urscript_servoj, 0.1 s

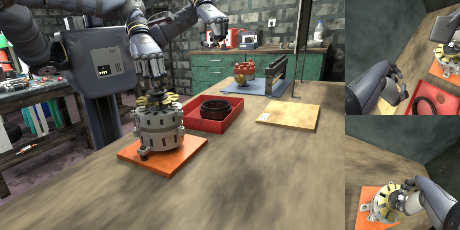R joints 126 18 -110 106 85 -82 103, 516 -35 207, 0 -1 -100, 96 -30 0, 27, tips 15 26 124, 24 67 125, 6 68 125, -10 40 66, -22 40 59. L joints 134 52 -110 112 94 -67 46, 513 184 274, 1 0 -100, -97 25 -1, 7, tips 18 -32 107, 18 -63 108, 6 -43 74, -10 -40 66, -21 -39 60. Torso joints 606. Camera 1002 -344 345, -75 55 -37, 62 78 -9
servoj([2.2039, 0.3116, -1.9164, 1.8527, 1.4760, -1.4254, 1.7933]) # right
rq_move(184) # right
set_thumb([0.015, 0.026, 0.124]) # right
set_index([0.024, 0.067, 0.125]) # right
set_middle([0.006, 0.068, 0.125]) # right
set_ring([-0.010, 0.040, 0.066]) # right
set_little([-0.022, 0.040, 0.059]) # right
servoj([2.3391, 0.9093, -1.9259, 1.9622, 1.6353, -1.1756, 0.8106]) # left
rq_move(238) # left
set_thumb([0.018, -0.032, 0.107]) # left
set_index([0.018, -0.063, 0.108]) # left
set_middle([0.006, -0.043, 0.074]) # left
set_ring([-0.010, -0.040, 0.066]) # left
set_little([-0.021, -0.039, 0.060]) # left
set_torso([0.606])

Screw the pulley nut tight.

servoj([2.1590, 0.4768, -1.8782, 1.9317, 1.4152, -1.1813, 1.3453]) # right
rq_move(183) # right
set_thumb([0.015, 0.025, 0.124]) # right
set_ring([-0.010, 0.041, 0.065]) # right
set_little([-0.021, 0.039, 0.059]) # right
rq_move(239) # left
set_thumb([0.017, -0.032, 0.107]) # left
set_index([0.018, -0.062, 0.108]) # left
set_middle([0.006, -0.043, 0.075]) # left
set_little([-0.021, -0.039, 0.059]) # left
